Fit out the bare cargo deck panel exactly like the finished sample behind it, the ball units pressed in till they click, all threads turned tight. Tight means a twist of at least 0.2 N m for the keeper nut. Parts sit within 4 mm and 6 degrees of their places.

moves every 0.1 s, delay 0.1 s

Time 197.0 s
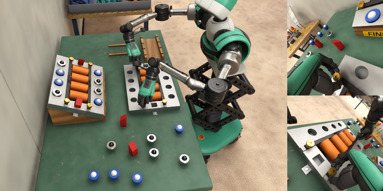C544 R489751581499600501535501406020t515531624i523566625m506565625r490540563l479539557e532706665 L500751497500600500549500587020t516471624i523436625m506436625r491460564l479461558e585707471

R501500500499553500500t503508498i499495499m500496498l500500498e511483531 L501499498500553500500i499504499l500500498
R501500500499550500500t503509498m500495498r500500497l500500498 L500499498500550500500t498492498m500505498r500500497l500500498
R501499500499548501500t503510497i499494498l500500498e504486509 L500499498500549500500r500500497l500500498
R501499499499548501500r500501497l500501498 L500499498500549500500
R501500499500549501500l500501498 L500499498500549500500t497492498r499499497l500499498
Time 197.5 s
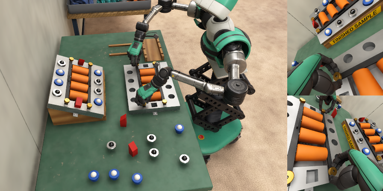C544 R490751581500600501447501415019t514532624i524566625m506565625r490540559l479540553e537700679 L501751497501600500599499514019t517470624i523435625m506436625r491460560l479460554e603703466

R501499499500550500500i499494499r500501498 L500499498500549501500
R501499499500551500500 L499499498501550501500
R500499499500551500500e488496464 L499499498501551500500i500504499r500499499l500499499
R500500499500555500500r500501499l500501499 L499499499500555500500
R500500499500560500500t502509498 L498500499500560500500t498493498e452507516
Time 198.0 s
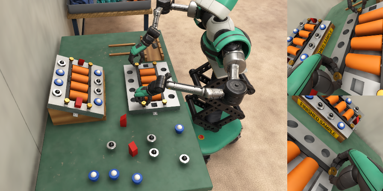C544 R491751581501600500401501485019t515532624i524566625m507565625r490541557l478541551e533698669 L501751496501600500575499434019t517470624i523435625m506435625r490459557l478459552e599705466

R500500499501554500500t501505499i500498499m500498499e492502449 L498500500501555500500t499497499i499502500m500503499
R500500499501543500500t500501500i500501500m500501500r500499501l500499501e496494458 L499499500501544500500t500501500i499500500m500500501r500501500l500501501
R501499500501526500500t500499500i500502500m500502500 L499499500501527500500t500501500i500499500m500499500
R501499500501512500500t501499500i500503500m500502500e500494487 Lt500502500i500498500m500498500
Rm500502500
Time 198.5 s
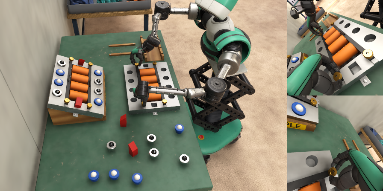C544 R491751580500600500420500561022t514530624i524567625m507566625r490541557l478541551e530697649 L500751496500600500504500400022t517471624i523434625m506434626r490460557l478459552e580707474

Ri500501500m500501500
R500500500500499499500i500499500
R500500500500482499500i500499500 L500499500500482500500t499501500r500500501l501500501
R500499501500458500500e503493538 L501499500500458500500m500499500r500500503l501501503
R501497502500443501500 L502497500500443500500r500501503l501501504
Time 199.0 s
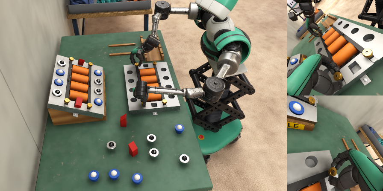C544 R490751580501600500417501556024t515529624i524568625m507568625r490541557l478541552e530696649 L500751496500600500510500401025t517472624i524433625m506433625r490460557l478460553e581707473

R501496502500441501500 L503496501500440500500t499501500i500501500r500500502
R500498502500443500500e512502547 L501497501501443501500r500500502
R499500501500447500500t500498500r500500502l501500502 L500499501501447501500
R499500501500449500500r500500504e512499531 L500499500501450501500r500500502
R500500500500451500500 L501499501501452501500
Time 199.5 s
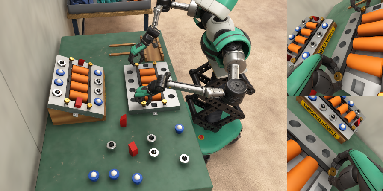C544 R490750581500600501407500464024t515529624i524568625m507568625r490541558l478541552e534695673 L501751496501600500588499452026t516473624i524433625m506432625r490460561l479461556e602704466

R499498500499453500500t500499500r500500504l501498503 L501499501500453501500r500500502l500500501
R499500500499454500500t500499500r500500504 L500500501500454501500l500500502
R498499501499454500500r500500502l500498503 L499500501500453500500i500499500r500500502
R499500500500453499500r500500502l500500502 L499500500501453500500
R499500500500450500500t500505500i499496500m500496500r500500502l500501503e491523476 L500500500501450500500t499496500i500504500m500505500r500500502l500500501e463505509
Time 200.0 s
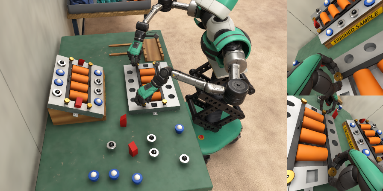C544 R490750581499600501463500407026t515526624i524568625m507568625r490540564l479539556e536699678 L501751497500600500595500532026t516474624i524433625m506432625r490460564l479461558e601704466

R499501499500445500500 L500501501501445500500
R500501499500445500500i500495500m500496500l500500502 L499501501500445499500i500505500m500505500
R500501499500453500500t500500499i500499500m499500500 L500501502500453499500t501500500i500501500m500501500
R500501500500476500500t500505498i500498499m500499499 L501501501499476499500t502495499i499502499m500502499r500499499
R500501501500516500500t500510498i499497499m500497499r500500497l500500498 L501501500499515499500t502490498i499503499m500505498r500500497l501500498
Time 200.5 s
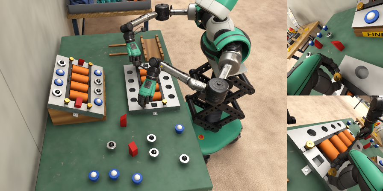C544 R490751580500600500549500413021t515529625i524565626m506565625r490540566l479539560e531707661 L500751497499600501536500593021t514472624i524436626m506435626r490460566l478461559e582707473

R501500502500546501500t500511498i499496499m500496499l501500497e510495545 L501500500499546499500t502489497i499504499m500507497e537491482
R502499502500556501500i499495499 L502499499499556499500t501489497m500506498r500500497l501500497
R502499500500555500500i499494498m500495498r499500497l501501497 L501499499500555500500i500505499r500500497
R501500500499552500500t503508497m500494497 L501500499500552500500t498490497l500500498
R502500500499549501500r500500497l500500498 L501499498500550500500r500500497l500500498
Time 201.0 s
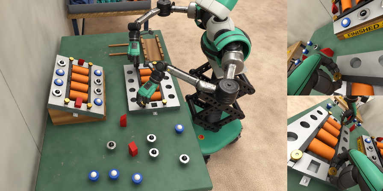C544 R490751581500600501489501401019t513531624i524566625m506565625r490540562l479539556e535704675 L501751497500600500583500556019t517470624i524436625m507436625r491460562l479461556e596705467

R502499500499548501500m500495498r500501497l500500498 L500499498500549500500
R501499500499549501500 L500499498500549500500t497490497m499507497r500499497l500499498
R501499499500549501500t503508498r500501497l500501498 L500499498500549500500
R501499499500550500500 L500499498500549500500l500499498
R501499499500551500500 L499499498501550500500r499499499l500499498e481504504
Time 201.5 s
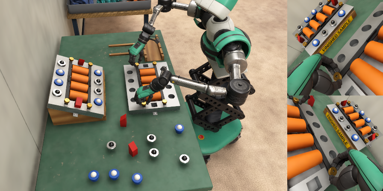C544 R490751581500600500418500443019t514531623i524566625m506565625r490541558l479540553e536698677 L501751497501600499596499474019t517470624i524436626m506436625r491460558l479460553e604703465

R501499499500552501500r500501499l500501499 L499500498501553500500
R500499499501556501500e488497451 L499499498501557500500
R500499499501558500500t502506499i499496499m500496499 L499500499501559501500t498493499i499504499m500504499r500499499
R500499499501550500500t500502500i500499500m500499500l500499500e494499452 L499499500501551501500t499498500i500501500m500502500r501500500
R501499499501531500500t500500499i500501500m500501500r500499500l500499501e497492467 L499499500501532500500t500501500i500499500m500499500
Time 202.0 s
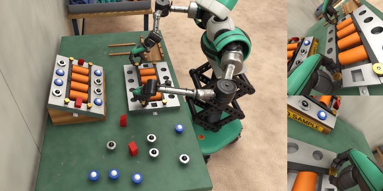C544 R491751580500600499405501533019t515530624i524565625m506564625r490542556l478541552e530697657 L501751496500600499536499407019t517469624i524436626m506436625r490458557l478459551e589707470

R500498500501493500500t500499500i500502500m500502500 L499499500500493499500t500502500i500499500r500501501e505496497
R500498501501459500500 L500498500500459499500t500502500i500498500m500498500
R501496502501443500500 L502496500500442500500t500502500m500498500
R501497502501441501500 L502496500501441501500t500501500
R500498501500444500500i500499500 L501498501501444501500
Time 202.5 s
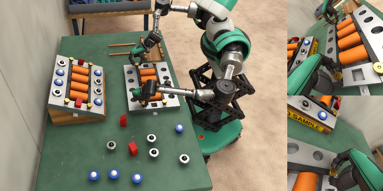C544 R491751580501600501401501513023t515529624i524567625m506567625r490541557l478540552e531695662 L500751496501600499554498416024t517472624i525432626m506434626r490459557l478459551e593705468

R499500501500447500500i500499500e513504537 L500499501501448501500
R499499500500450500500 L500499501501451501500
R500499501499451500500 L500498501500452501500t499500500i499499500m500499500r500500503l500500503
R500500501499452500500 L501500501500452501500t499501500l500501503
R498500501499452500500 L500500501500452501500l500502506
